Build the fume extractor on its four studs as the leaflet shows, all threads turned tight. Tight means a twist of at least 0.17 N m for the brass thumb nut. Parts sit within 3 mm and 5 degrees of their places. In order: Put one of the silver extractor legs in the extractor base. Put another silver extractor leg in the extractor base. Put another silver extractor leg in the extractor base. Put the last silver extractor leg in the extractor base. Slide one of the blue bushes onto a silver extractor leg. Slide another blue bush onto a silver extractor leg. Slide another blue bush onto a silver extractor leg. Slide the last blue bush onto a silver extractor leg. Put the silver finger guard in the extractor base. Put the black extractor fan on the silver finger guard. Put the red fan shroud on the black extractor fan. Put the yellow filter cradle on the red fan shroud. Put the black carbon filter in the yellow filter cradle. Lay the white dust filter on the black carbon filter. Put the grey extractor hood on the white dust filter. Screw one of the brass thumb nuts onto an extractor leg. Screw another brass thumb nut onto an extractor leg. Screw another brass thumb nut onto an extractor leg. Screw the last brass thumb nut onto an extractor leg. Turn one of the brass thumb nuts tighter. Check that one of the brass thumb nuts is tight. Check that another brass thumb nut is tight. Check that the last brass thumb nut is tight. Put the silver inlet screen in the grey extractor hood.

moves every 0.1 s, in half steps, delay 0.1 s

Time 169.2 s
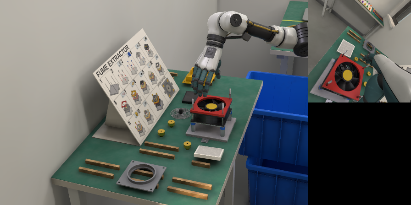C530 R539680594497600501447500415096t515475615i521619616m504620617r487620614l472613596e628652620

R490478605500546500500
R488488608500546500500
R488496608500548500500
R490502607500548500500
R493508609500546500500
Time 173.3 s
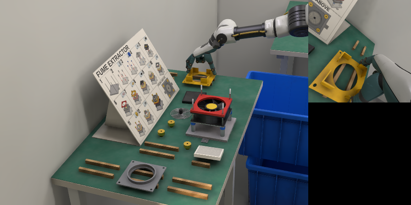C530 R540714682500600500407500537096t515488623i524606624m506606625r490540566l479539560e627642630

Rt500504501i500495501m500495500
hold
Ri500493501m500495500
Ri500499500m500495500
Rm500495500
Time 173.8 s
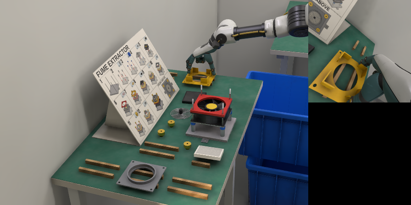C530 R539714682500600500407500537095t515491624i524600625m506601625r490540566l479539560e626642630

Rm500495500
Rt500505501i500497500m500499500
Rt500516503i499492502m500494501r500500498l500500498
Rt500526503i499488502m500489500r500500497l501500497
Rt500529502i499486502m500485500r500500497
R504494497r500500497l501501497
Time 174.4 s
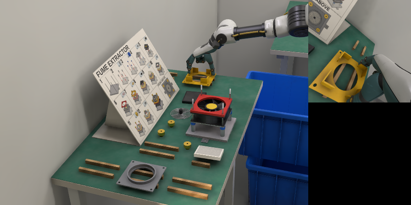C530 R540714682500600500407500537088t515495625i524599625m506599625r490540564l479539558e626642630

R504490497i499485502r500500497
R502486498m500484500r500500497l501500498
R501478496r500500497l500500498
R501472496
R504470497r500501497l500500498
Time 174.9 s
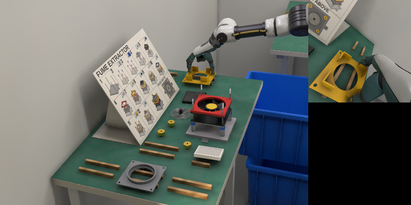C530 R540711682500600500407500537088t515496625i524599625m506598625r490540560l479540554e629642632

R502472498
Rl500501498
hold
Rr499501499
hold
Rl500501499
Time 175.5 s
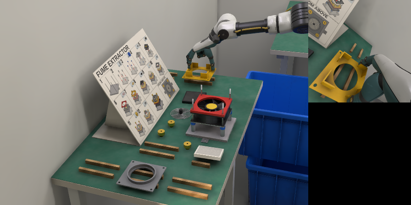C530 R539708682500600500407500537088t515496625i524599625m506598625r490541557l479541552e630641633

R503486485r500501499
R504474467
R506456442
R508444421
R510436407
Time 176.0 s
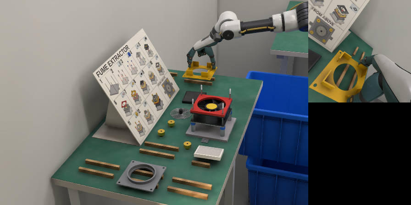C530 R540700671500600500407500537088t515496625i524599625m506598625r490542556l478542551e639640638

R509434403
R507434403
R505436404
R505436402
R507438399
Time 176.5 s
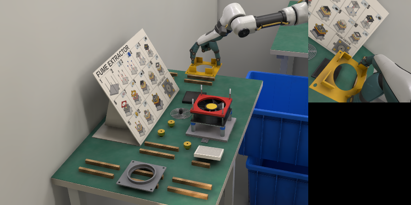C530 R542683644500600500407500537088t515496625i524599625m506598625r490542556l478542551e646635642

R506444397
R504448396
R504458394500500500500
R503466388
R502480386500500500500
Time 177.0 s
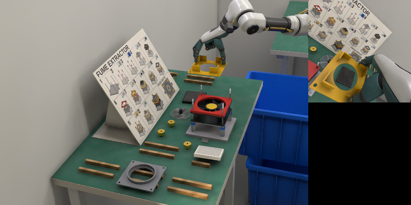C530 R543673620500600500407499537088t515496625i524599625m506598626r490542556l478542551e641652626

R500490384
R500504386
R501516388500500500500
R500528411
R502536441
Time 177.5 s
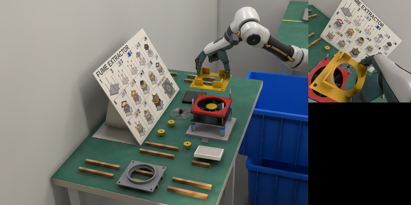C530 R543675592499600500407499537088t515496625i524599625m506598626r490542556l478542551e634668585

R501528473
R503514491
hold
Rt501525502i500485502r500501500
hold
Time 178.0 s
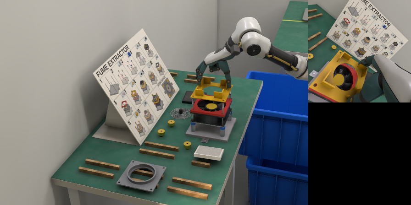C530 R543679589499600500407499537088t515496625i524599625m506598626r490542556l478542551e636669580

hold
R499500496
R497502496
R499502496
R502502498
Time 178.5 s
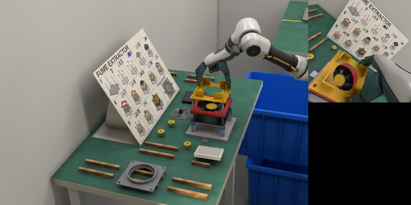C530 R542680589499600500407499537088t515495625i524598625m506598626r490543556l478542551e636669579

R502504498
R502506498
R502506498
R502506498
hold
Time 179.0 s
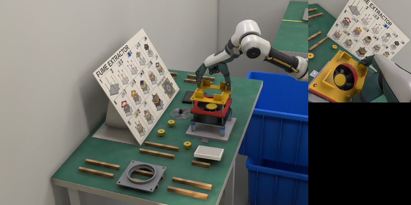C530 R542682589499600500407499537088t515495625i524598625m506598626r490543556l478542551e637670579

hold
hold
R500510498
R500522498
R502532498
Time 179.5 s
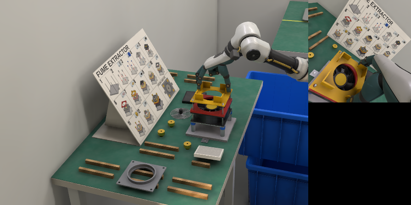C530 R542685589499600500407499537088t515495625i524598625m506598626r490543556l478542551e638670579

R502534498
R504532497
R504538497t502520502i499490502m499489500
R502538498499500496500t501506501i500496501m500496500
Rt500499500i500501500m500501500
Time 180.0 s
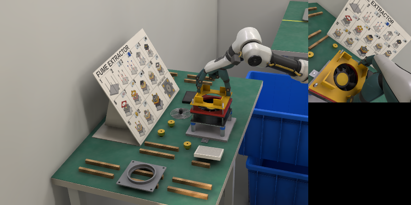C530 R542687589497600500407497537089t515494624i524598626m506597625r490543556l478542551e639670580

Rt501498500i500503500m501504500
Rt501497500i500504500m501507501
Rt501498500i500506499m501511502r500499502l500499501
Rt501498499i500504498m501512501r500498506l501498505
Ri500503499m500512501r500499504l500499504
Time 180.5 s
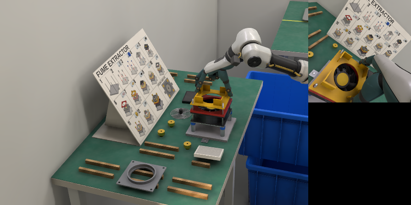C530 R542688589496600501407496537096t514487623i524606624m506603625r490542558l478540553e640670579

Rr500499503l500499503
Ri500502499m500499500r500500502l500500502
Rt500500501i499500500m500496500
Ri500499501m500496500r500500502
Rr500500502l500500502
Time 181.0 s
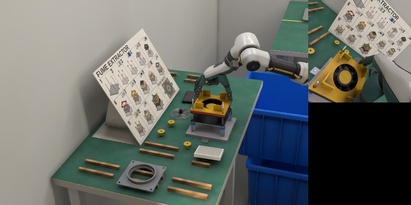C530 R542692589499600500407499537096t515487623i524607624m506608625r490541563l478540557e641671579

Rm500499500
Rr500500502
Rl501500501
hold
Rr500499501
Rl500499501
hold
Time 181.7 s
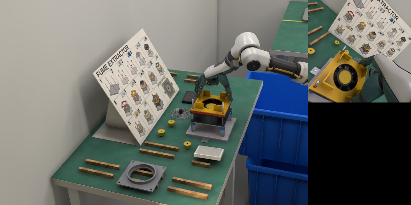C530 R542692589499600500407499537096t515488623i524605625m506607625r490540566l478539560e641671579

Ri500502499
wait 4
Ri500503499
R502494498
R502470498
R500442502i500501500
R484444527500498500500i500499500
R469468556500494500500
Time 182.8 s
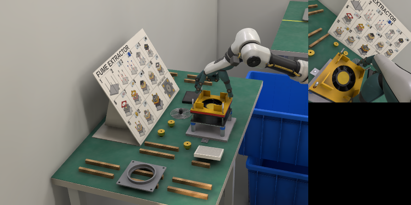C530 R542685590499600500407499537096t515488623i524607624m506607625r490540566l478539560e637670582

R463500580500494500500
R467526589500494500500
R475546588500494500500
R480554583500494500500
R483558578500496500500
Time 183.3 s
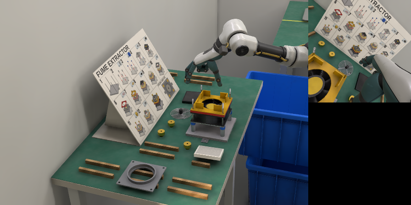C530 R534690611500600500405500532096t515488623i524606624m506607625r490540566l478539560e635663606

R483562578500496500500
R483564578500496500500
R485564576502496502500
R487556565502496502500
R491544550
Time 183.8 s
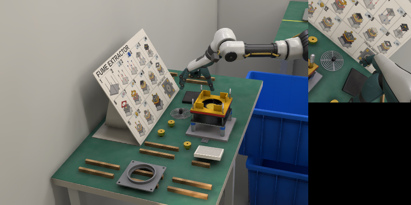C530 R530707631500600500404500528096t515488623i524606624m506607625r490540566l478539560e632658614

R495522527
R499506508
hold
hold
hold
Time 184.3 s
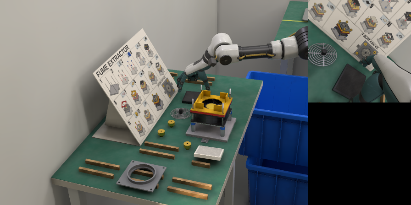C530 R529712637500600500404500527096t515488623i524606624m506607625r490540566l478539560e631657614

Ri499500500m500494500
Ri496500500m498471496
Ri494500500m498446477
Ri493499500m500447460
Rm502467455
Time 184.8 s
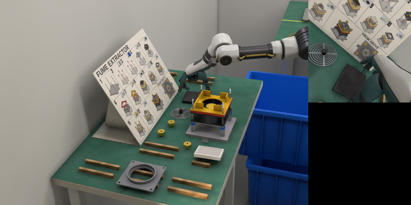C530 R529712637500600500404500528075t515488623i517606624m505549596r490540566l478539560e631657614

Rm502489470
hold
Rm500499496
hold
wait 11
R502510498500498500500
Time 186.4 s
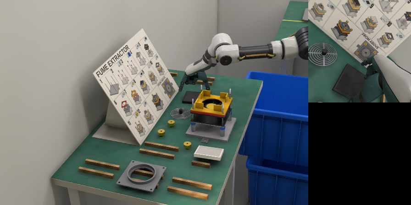C530 R529712637500600500404500528072t515488623i516605624m506543574r490540566l478539560e631657614

R500524498
R500528498
R500522498
R502516498
R502508498
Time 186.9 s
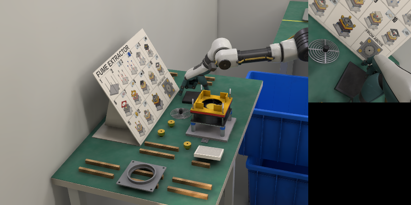C530 R528718637500600500404500527072t515488623i516605624m506543574r490540566l478539560e629658611

hold
R502498498
Rt500510502i500490502
hold
R502496500i500491501
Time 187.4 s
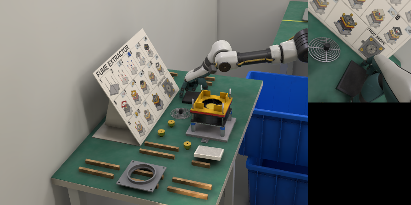C530 R528719636500600500404500527061t515494624i516598625m506543574r490540566l478539560e629658611

Rt499505500i499495500
Ri499495500
Rt500502500i500497500
Rt501507501i501492501m500500498r500500498l500501498
Rt501513502i501486502m500500497r500500497l501500497
Rt501515502i501485502m500500497l501501497
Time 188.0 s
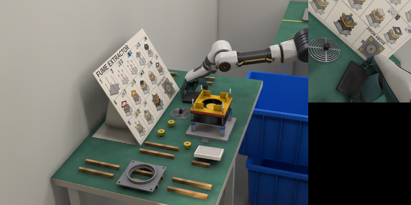C530 R528719637500600500404500527056t515498625i515594625m506543573r490540564l478539558e629658611

R502492498t500516501i500483501m500500497r500500497l501501497
R502488498m500500497r500500497
R502480498m500500497l500500498
R502476498m500500497r500500497l500500498
R500472498
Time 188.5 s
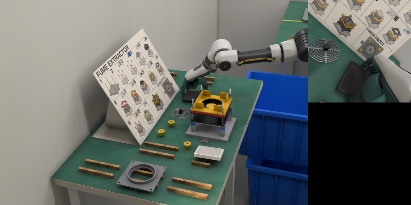C530 R529717637500600500404500527055t515498625i515593626m506544569r490540561l479540555e630658612

R502474498i501485500m500500497r500501497l500501498
R502480498
Rm500500497l500501498
Rr499501498
hold
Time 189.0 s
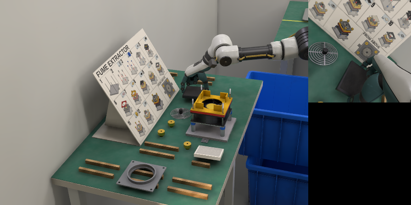C530 R529713636500600500404500527055t515498625i515593625m506544564r490541557l478541552e631657614

Rm500501499r499501499l500501499
R500484498500496500500
R498464500500490500500m500501499r500502499
R494438501500482500500
R492412501500472500500
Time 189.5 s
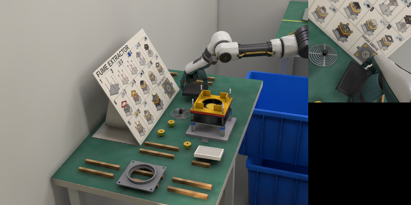C530 R528707637500600500402500520055t515498625i515593625m506545563r490543556l478542551e631655617

R488394502500466500500
R489386504500464500500
R488388502500464500500
R488394502500466500500
R492420501500474500500
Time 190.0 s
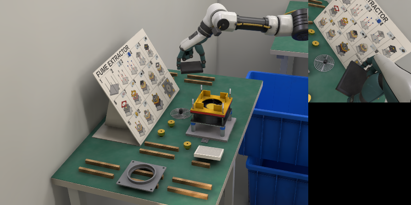C530 R525680638500600501401500489055t515498625i515593625m506545563r490543555l478542551e627643630

R498458498
hold
hold
R502498500
hold
B501504498
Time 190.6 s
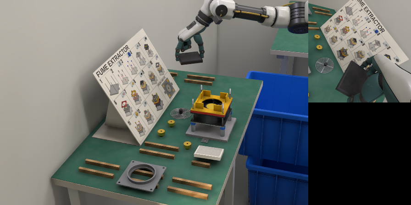C530 R524676638500600500401500484055t515498625i515593625m506545563r490543555l478542551e626640632

B504511493
B508519488
B511526484
B513533480
B516540476
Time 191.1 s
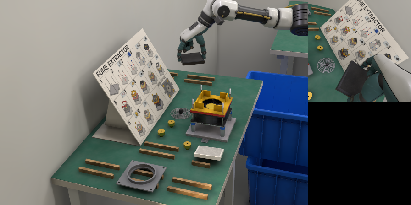C530 R527675633500600500401500489055t515498625i515593625m506545563r490543555l478542551e628640622

B519546472
B521551468
B523555466
Rt499516501i501484501 B525558464
B526561462
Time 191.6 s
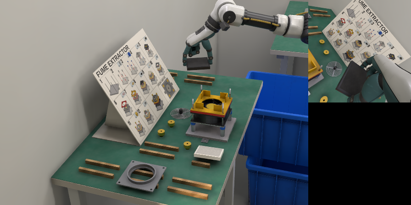C530 R532675621500600500400500500055t515498625i515593625m506545563r490543555l478542551e631640596

B527563461
B527564461
B527564460
B526562461
B526561462
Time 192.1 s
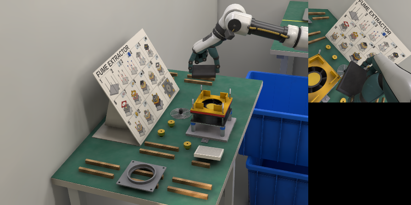C530 R536675604500600501401500515055t514499625i515593625m506545563r490543555l478542551e631640564

B525558464
B523555466
B521549469
Rt502516501 B519545472
B516539476
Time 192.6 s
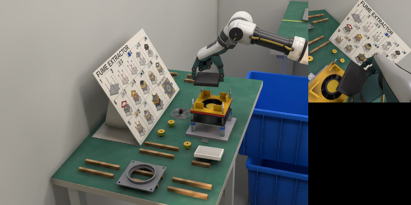C530 R537675589500600501404500528055t514499625i515593625m506545563r490543555l478542551e626640538

B513533480
B510525484
B507518488
B504511493
hold
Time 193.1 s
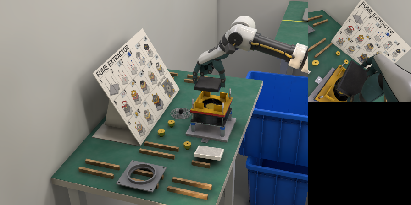C530 R537675582500600501406500534055t515499625i515593625m506545563r490543555l478542551e624640527

hold
R510512498500502500500 B500500500
R516528497
R513540494500502500500
R505540495
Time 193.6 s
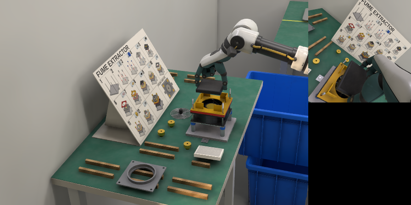C530 R540681582500600500406500535055t515499625i515593625m506545563r490543555l478542551e626641526

R501528496
hold
R500498498
hold
hold
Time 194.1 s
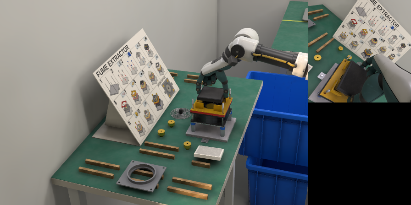C530 R540685582500600500406500535055t515499625i515593625m506545563r490543555l478542551e625643525

R500498498
R500502498
R500506498502502500500
R500506498
R500506498
R502504498
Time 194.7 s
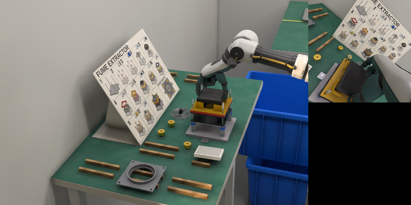C530 R539687582500600501407500536055t515499625i515593625m506545563r490543555l478542551e624644524

R501502496
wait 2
R500496498
hold
R500502498
R499512496
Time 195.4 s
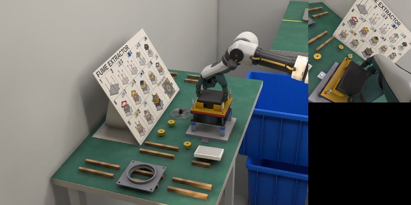C530 R540688582500600501407500536055t515499625i515593625m506545563r490543555l478542551e624644523

R499518496
R502518498
R502512500t500508501i500492501
R502504498t499500500i500499500
Rt500498500i500502500
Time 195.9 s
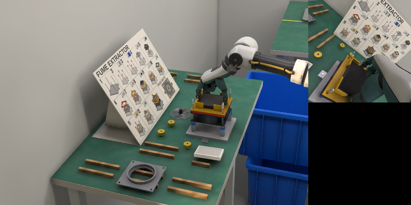C530 R539693582500600501407500536056t515498625i515594625m506545563r490543555l478542551e623646522

Rt500496500i500504500
Rt500491499i500511499m500499503r500499502l500499501
Rt500490498i500511498m500500506r500496503l501497503
Rt500494499i500507499m500500506r500499505l500499504
Rm500500506r500499504l501498504
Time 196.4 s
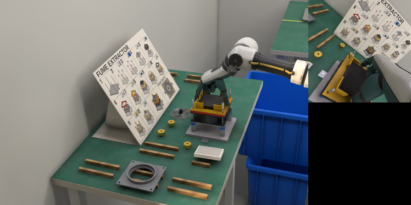C530 R540693582500600501407500536072t515488623i515606624m506544567r490541558l478540553e623646522

Rm500499505r500500507l501499506
Rm500499505
hold
hold
Rr500500501
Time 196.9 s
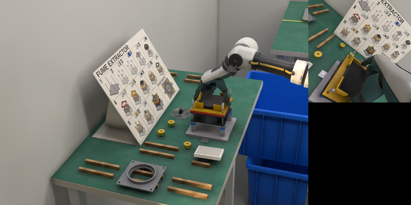C530 R539693582500600501407500536072t515488623i515606623m506543574r490540566l479539559e623646522

hold
hold
hold
hold
hold
hold
hold
hold
R500496498
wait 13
R501468496
R504440489498498502500
R514432463495496505500
R522448431491494506500
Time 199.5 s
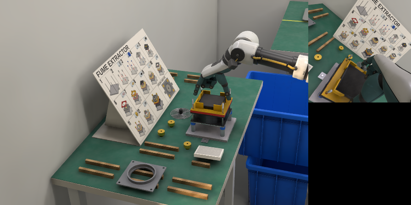C530 R540684580499600499406499535072t515488623i515606623m506543574r490540566l479539559e629642525

R518470407487494506500
R505494400485494507500
R487520405483494507500
R473542415483494507500
R469560428485496507500
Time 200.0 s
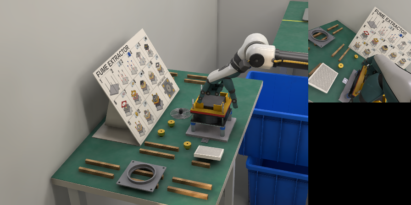C530 R540685556493599487405497530072t515488623i515606623m506543574r490540566l479539559e640642523

R473572438485496507500
R480582447485498507500
R486582456487498506500
R490574465489500506500
R494558475490500504500
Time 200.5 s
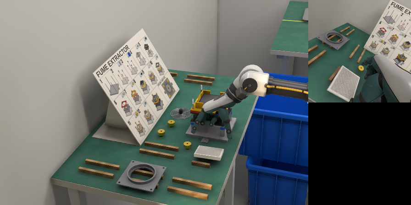C530 R535706543487596475404495529072t515488623i515606623m506543574r490540566l479539559e633656509

R498532486
R499510494
hold
hold
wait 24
R497508494500498498500
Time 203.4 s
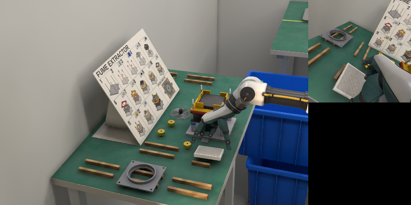C530 R534710541487595473404495529072t515488623i515606623m506543574r490540566l479539559e632658507

R494520491499498496500
R494522491
R497516492
R499510494
R499506496500500500500
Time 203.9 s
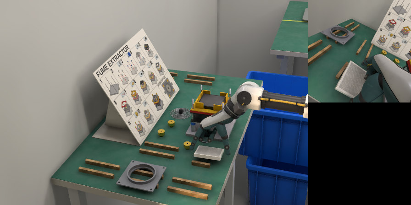C530 R533715540489595472404497528072t515488623i515606623m506543574r490540566l479539559e629660504

hold
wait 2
Rt500511502i500489502
hold
Ri500490501
Rt500505500i500494500
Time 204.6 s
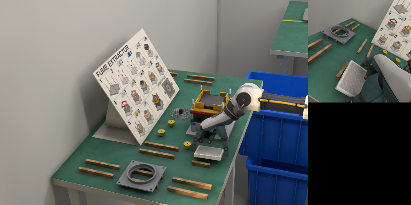C530 R533716540489595472404497528058t515497624i515596625m506543574r490540566l479539559e629660504

Rt500501500i500498500
Rt500507501i500493501m500500498r500500499l500500499
Rt501513502i501487502m500500497r500500497l500500497
Rt501516502i501485502m500500497l501500497
R500496498t501516501i501484501m500500497r500500497
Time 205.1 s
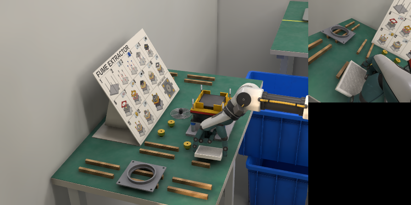C530 R533716540489595472404497528055t515498625i515593626m506543572r490540564l479539557e629660504

R500492498t500516501m500500497r500500497l501501497
R500486498m500500497
R500478498m500500497r500500497
R500474498m500500497r500500497l500500498
R500472498
